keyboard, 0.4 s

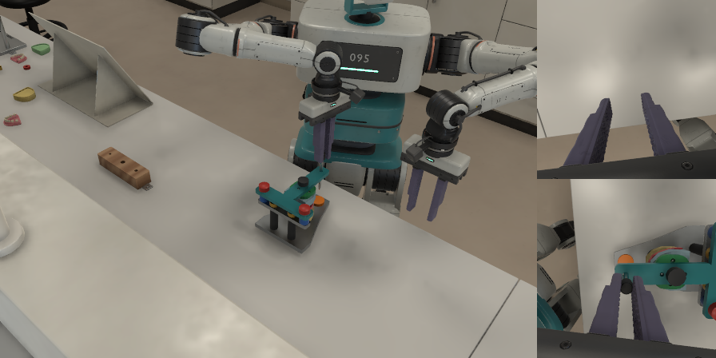R 141 785 1079, 2 100 -3, -76 0 -65, 15. L 350 798 893, 0 100 0, -76 0 65, 40. Base. Camera 966, 1 62 78, 100 -1 0

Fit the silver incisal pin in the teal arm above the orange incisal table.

R> f32 x14
